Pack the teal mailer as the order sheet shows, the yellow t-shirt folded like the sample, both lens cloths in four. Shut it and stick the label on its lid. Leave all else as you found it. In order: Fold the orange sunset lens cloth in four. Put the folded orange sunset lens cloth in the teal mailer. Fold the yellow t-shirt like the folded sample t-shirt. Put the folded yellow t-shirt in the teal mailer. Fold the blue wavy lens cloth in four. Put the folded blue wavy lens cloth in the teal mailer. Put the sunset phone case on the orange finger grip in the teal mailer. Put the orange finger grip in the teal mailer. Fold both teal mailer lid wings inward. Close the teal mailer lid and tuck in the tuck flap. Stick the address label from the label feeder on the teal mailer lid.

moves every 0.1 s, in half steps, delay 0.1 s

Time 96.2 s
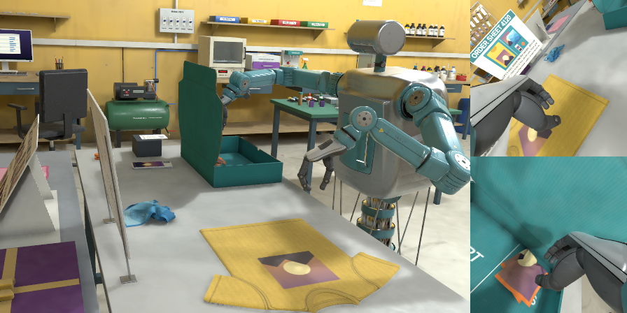C516 R482605732500600500407500463041t515519624i521575626m504575625e561552787 L557604557500600500600500508026t515474624i521432626m504433625e645587547

R509550474500488500500
R511554472500488500500
R509556471500488500500
R508554472500488500500e481506484
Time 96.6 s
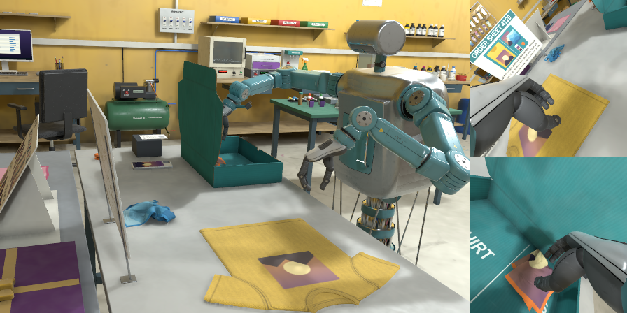C516 R483616727500600500411500455046t515517624i521577626m504577626e558554785 L557604557500600500600500508026t515474624i521432626m504433625e645587547

R506550474500488500500 Le500494497
R506544476498488501500
R509540479498490501500
R507534484500494500500
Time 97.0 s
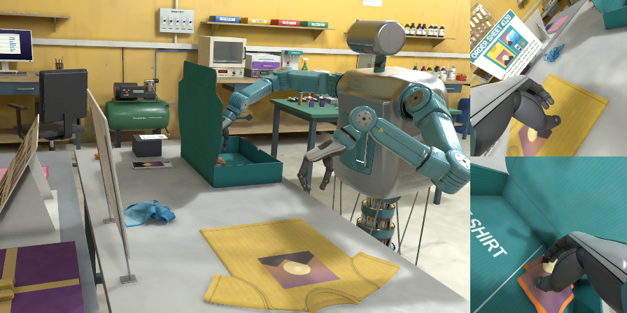C516 R485627721500600500415500447046t515516624i521577626m504577626e555555782 L557604557500600500600500508026t515474624i521432626m504433625e645587546

R502524487500496500500
R502512493500496500500
hold
hold
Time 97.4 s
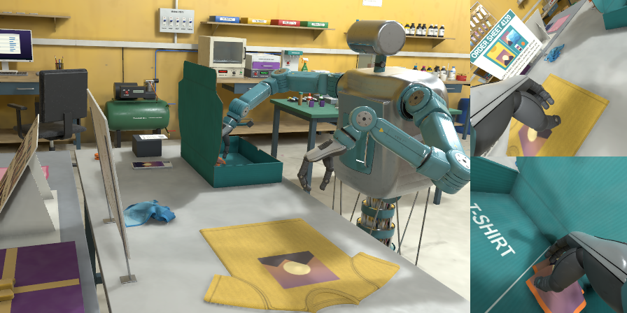C516 R486632719500600500417500444046t515516624i521577626m504577626e553557780 L557604557500600501600500508026t515474624i521432626m504433625e645587546

hold
R498504501
R498508501
R499514498500498500500
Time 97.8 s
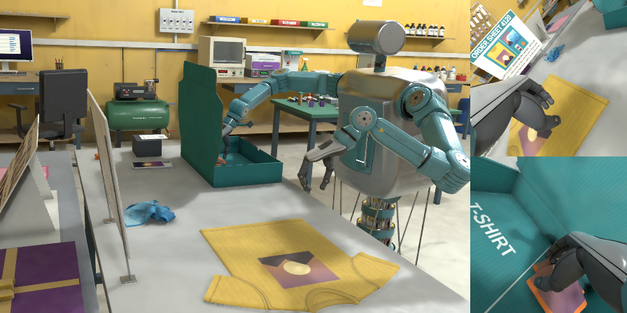C516 R486633719500600500417500444046t515516624i521577626m504577626e553557780 L557604557500600500600500508026t515474624i521432626m504433625e645587546

R500516497500496500500
R502518499
R500518500500498500500
R500514500500498500500
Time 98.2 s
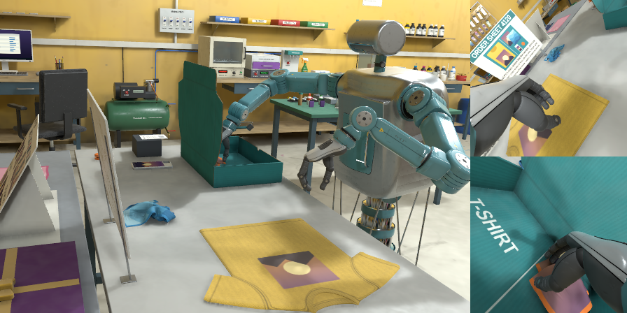C516 R486636718500600500418500442046t515516624i521577626m504577626e552558779 L557604557500600500600500508026t515474624i521432626m504433625e645587546

R499510498500498500500
hold
R500502500
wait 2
Rm500501500
R501502502500498500500t500503500i500497500m500497500
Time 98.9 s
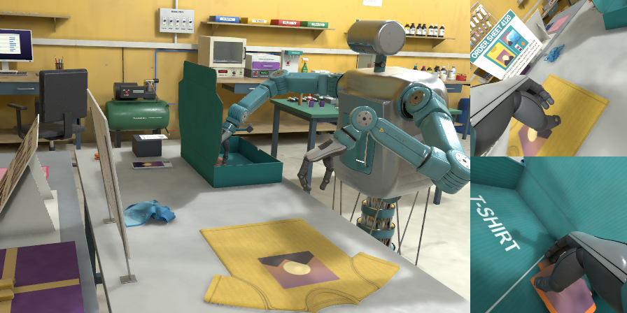C516 R486638718500600500419500441046t515516624i521577626m504577625e552559779 L557604557500600500600500508026t515474624i521432626m504433625e645587546

R504502502500492500500t500509500i500491500m500491500
R507502502500486500500t500512500i500488500m500488500
R508502504500484500500t500511500i500489500m500489500
R508502504500484500500t500504500i500494500m500494500
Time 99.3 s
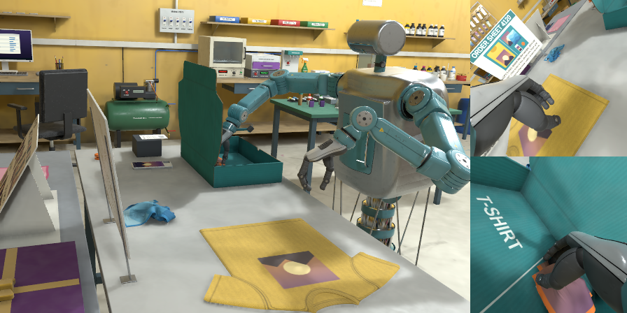C516 R487638719500600500423500436028t515524624i521568626m504568626e552558779 L557604557500600501600500508026t515474624i521432626m504433625e645587546

R507502502500486500500t500503500
R505502503500486500500t501500500i500498500
R505502503500486500500t501504499i500496499m500498499
R507502505500486500500t501507498i500493498m500496499
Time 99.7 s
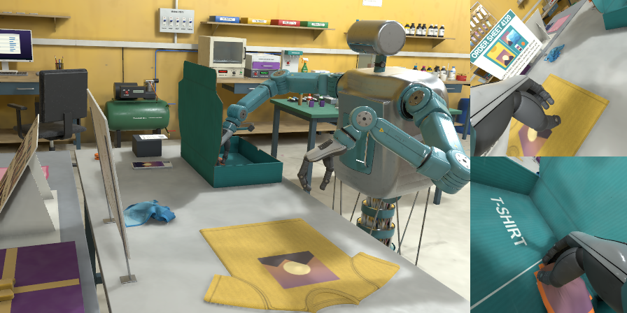C516 R488638719500600500431500428019t515529624i521563626m504564626e553558780 L557604557500600501600500508026t515474624i521432626m504433625e645587546

R505502503500490500500t501509498i500493498m500495499
R504500502500492500500
Rt500504499
Rt500500501
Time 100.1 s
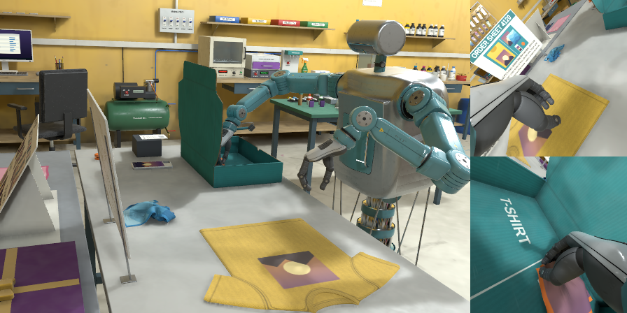C516 R489638720500600500436500423006t516537622i521556624m504559624e553559780 L557604557500600501600500508026t515474624i521432626m504433625e645587546

Rt499498501i500500501
Rt500497501i500501501
hold
Rt500498501
Rt500498501
R500498500m500500501
R500492500500502500500
R500484500m500499500
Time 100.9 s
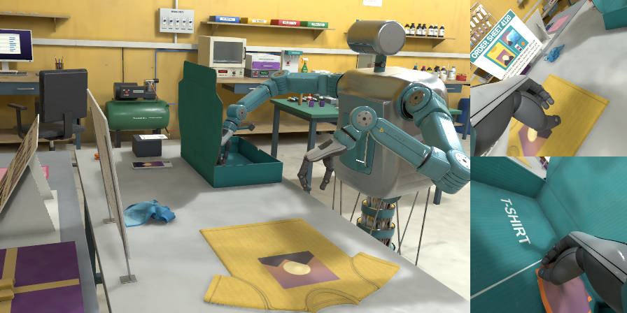C516 R489637720500600500436500423009t516533624i521557625m504559625e553559780 L557604557500600500600500508026t515474624i521432626m504433625e645587546

R500478500500502500500m500499500
R500474500500504500500
R500472500
R498468501500506500500t500498500i500505501m500504500
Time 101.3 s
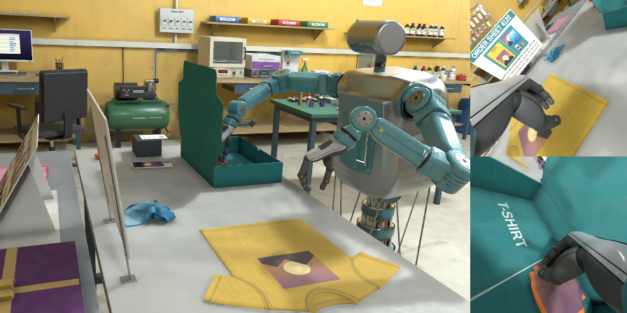C516 R489633720500600500434500425009t516533624i521557625m504558625e554558782 L557604557500600500600500508026t515474624i521432626m504433625e645587546

R497464505500508500500t500497500i500506501m500505500
R495460512500514500500
R491456518500518500500
R488450523500520500500
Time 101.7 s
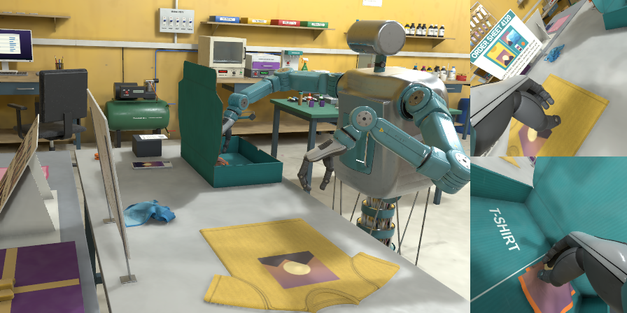C516 R489625721500600500428500430017t515530624i521562626m504563625e556556784 L557604557500600501600500508026t515474624i521432626m504433625e645587546

R485448526500522500500
R485452529500522500500
R486456527500520500500
R488462523500518500500
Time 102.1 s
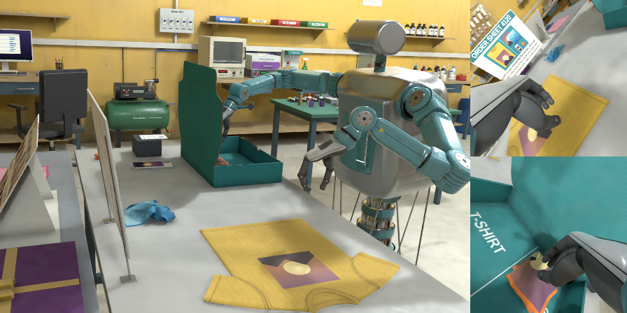C516 R486614727500600500418500442017t515530624i521563626m504563625e560554786 L557604557500600501600500508026t515474624i521432626m504433625e645587546

R490470516500514500500
R493482511500510500500
hold
R500498500
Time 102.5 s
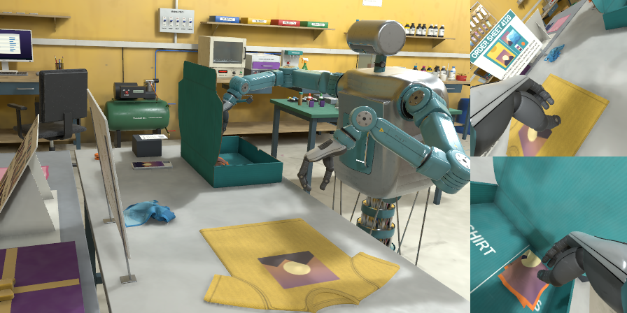C516 R484609730500600500413500450017t515530624i521563626m504563625e561553787 L557604557500600501600500508026t515474624i521432626m504433625e645587546

hold
hold
hold
B500504500
B501513500
